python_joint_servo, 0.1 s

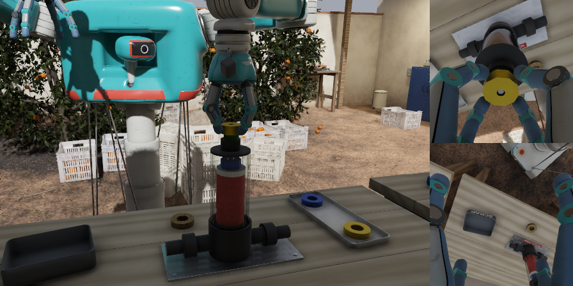R joints 99 49 -60 112 113 -101 -2, 351 -114 427, -1 0 -100, 0 100 0, 126, tips 0 -73 123, 72 0 123, 0 72 123, -72 0 123. L joints 80 57 -73 76 94 -87 167, 547 315 259, -1 -1 -100, 66 -75 0, 41, tips 0 27 123, 27 0 124, 0 -28 124, -27 0 123. Torso joints 498. Base. Camera 1150 318 386, -97 -5 -26, -5 100 0
right.servo_j([1.735, 0.854, -1.051, 1.953, 1.974, -1.762, -0.030])
right.gripper.move(0.126)
right.move_thumb(0.000, -0.073, 0.123)
right.move_index(0.072, 0.000, 0.123)
right.move_middle(0.000, 0.072, 0.123)
right.move_ring(-0.072, 0.000, 0.123)
left.servo_j([1.390, 0.995, -1.282, 1.333, 1.646, -1.527, 2.912])
left.gripper.move(0.041)
left.move_thumb(0.000, 0.027, 0.123)
left.move_index(0.027, 0.000, 0.124)
left.move_middle(0.000, -0.028, 0.124)
left.move_ring(-0.027, 0.000, 0.123)
torso.move(0.498)
base.move(0.000, 0.000, 0.000)

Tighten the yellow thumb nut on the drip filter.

left.servo_j([1.387, 0.991, -1.279, 1.324, 1.643, -1.528, 2.845])
left.gripper.move(0.019)
left.move_thumb(0.000, 0.022, 0.123)
left.move_index(0.021, 0.000, 0.124)
left.move_middle(0.000, -0.022, 0.124)
left.move_ring(-0.021, 0.000, 0.123)
